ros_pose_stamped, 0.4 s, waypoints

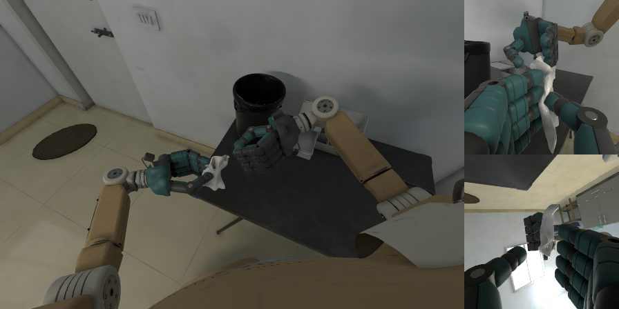R 436 -198 968, 6 92 -39, -96 16 23, 50, tips 0 -39 180, 43 36 184, 14 36 184, -14 36 184, -43 36 184. L 439 -63 916, -21 -98 -2, -98 21 6, 0, tips 0 18 181, 43 -7 184, 14 -7 184, -14 -7 184, -43 -7 184. Camera 88 -28 1488, 55 -20 -81, -35 -94 0
right_pose: {position: {x: 0.4363, y: -0.1979, z: 0.9685}, orientation: {x: -0.489, y: 0.675, z: 0.424, w: 0.355}}
right_gripper: {position: 0.0495}
right_thumb: {thumb_x: 0.0000, thumb_y: -0.0391, thumb_z: 0.1805}
right_index: {index_x: 0.0427, index_y: 0.0362, index_z: 0.1837}
right_middle: {middle_x: 0.0142, middle_y: 0.0362, middle_z: 0.1837}
right_ring: {ring_x: -0.0142, ring_y: 0.0362, ring_z: 0.1837}
right_little: {little_x: -0.0427, little_y: 0.0362, little_z: 0.1837}
left_pose: {position: {x: 0.4394, y: -0.0631, z: 0.9165}, orientation: {x: 0.465, y: -0.541, z: 0.422, w: 0.560}}
left_gripper: {position: 0.0000}
left_thumb: {thumb_x: 0.0000, thumb_y: 0.0177, thumb_z: 0.1807}
left_index: {index_x: 0.0427, index_y: -0.0069, index_z: 0.1840}
left_middle: {middle_x: 0.0142, middle_y: -0.0070, middle_z: 0.1841}
left_ring: {ring_x: -0.0142, ring_y: -0.0068, ring_z: 0.1840}
left_little: {little_x: -0.0427, little_y: -0.0068, little_z: 0.1840}

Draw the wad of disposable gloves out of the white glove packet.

right_pose: {position: {x: 0.4354, y: -0.1996, z: 0.9477}, orientation: {x: -0.415, y: 0.647, z: 0.508, w: 0.389}}
right_gripper: {position: 0.0496}
right_thumb: {thumb_x: 0.0000, thumb_y: -0.0394, thumb_z: 0.1805}
right_index: {index_x: 0.0427, index_y: 0.0355, index_z: 0.1836}
right_middle: {middle_x: 0.0142, middle_y: 0.0355, middle_z: 0.1836}
right_ring: {ring_x: -0.0142, ring_y: 0.0355, ring_z: 0.1836}
right_little: {little_x: -0.0427, little_y: 0.0355, little_z: 0.1836}
left_pose: {position: {x: 0.4399, y: -0.0633, z: 0.9292}, orientation: {x: 0.463, y: -0.541, z: 0.422, w: 0.561}}
left_thumb: {thumb_x: 0.0000, thumb_y: -0.0107, thumb_z: 0.1661}
left_index: {index_x: 0.0427, index_y: 0.0066, index_z: 0.1776}
left_middle: {middle_x: 0.0142, middle_y: 0.0066, middle_z: 0.1776}
left_ring: {ring_x: -0.0142, ring_y: 0.0067, ring_z: 0.1776}
left_little: {little_x: -0.0427, little_y: 0.0067, little_z: 0.1776}
